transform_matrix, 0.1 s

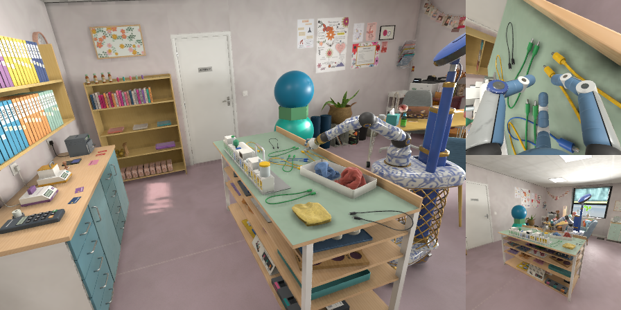R 606 -317 926, 35 -75 -56, -25 51 -83, 31, tips 0 -24 146, 20 11 147, -20 11 146. Base. Camera 1068 1648 1660, 7 -93 -36, -100 -5 -8
matrix: -0.903 -0.251 0.349 0.606 -0.430 0.506 -0.748 -0.317 0.011 -0.825 -0.565 0.926; gripper: 0.031; thumb: 0.000 -0.024 0.146; index: 0.020 0.011 0.147; middle: -0.020 0.011 0.146
base: 0.000 0.000 0.000

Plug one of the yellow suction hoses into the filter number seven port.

matrix: -0.902 -0.252 0.350 0.607 -0.431 0.508 -0.746 -0.321 0.010 -0.824 -0.567 0.913; index: 0.021 0.012 0.146; middle: -0.020 0.012 0.147
